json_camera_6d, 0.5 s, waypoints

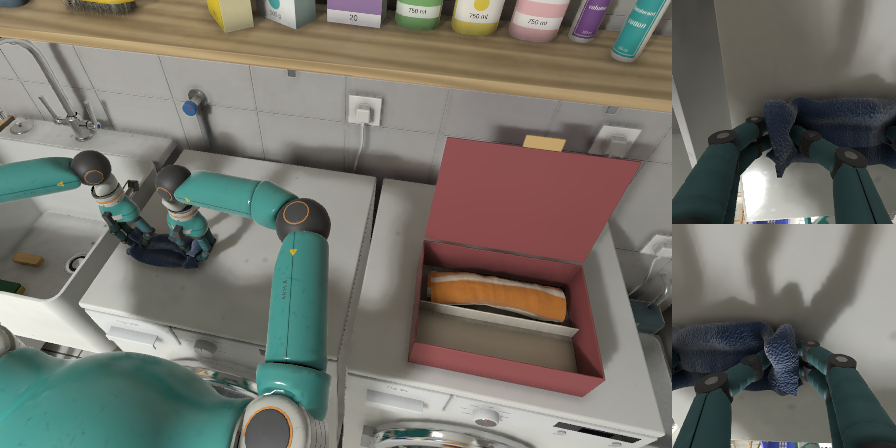R -336 65 1013, -7 63 78, 97 24 -10, 14, tips 0 -20 145, 12 10 148, -12 11 147. L -484 38 1035, 7 65 76, 97 14 -21, 10, tips 0 14 144, 12 -12 147, -12 -14 147. Base. Camera 835, 0 -65 -76
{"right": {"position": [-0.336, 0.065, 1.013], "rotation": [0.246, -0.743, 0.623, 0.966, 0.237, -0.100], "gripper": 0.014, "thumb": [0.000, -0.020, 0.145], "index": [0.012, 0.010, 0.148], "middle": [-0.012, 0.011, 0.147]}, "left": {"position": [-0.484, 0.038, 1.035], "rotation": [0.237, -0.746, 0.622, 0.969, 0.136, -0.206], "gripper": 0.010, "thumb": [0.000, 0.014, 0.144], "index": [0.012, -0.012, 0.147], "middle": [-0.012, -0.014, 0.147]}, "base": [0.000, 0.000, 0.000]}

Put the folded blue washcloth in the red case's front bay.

{"right": {"position": [-0.337, 0.060, 1.007], "rotation": [0.247, -0.738, 0.628, 0.967, 0.227, -0.113], "gripper": 0.000, "thumb": [0.000, 0.011, 0.128], "index": [0.012, -0.016, 0.132], "middle": [-0.012, -0.018, 0.132]}, "left": {"position": [-0.484, 0.034, 1.029], "rotation": [0.238, -0.739, 0.631, 0.970, 0.143, -0.198], "gripper": 0.000, "thumb": [0.000, -0.017, 0.126], "index": [0.012, 0.016, 0.132], "middle": [-0.012, 0.013, 0.133]}, "base": [0.000, 0.000, 0.000]}
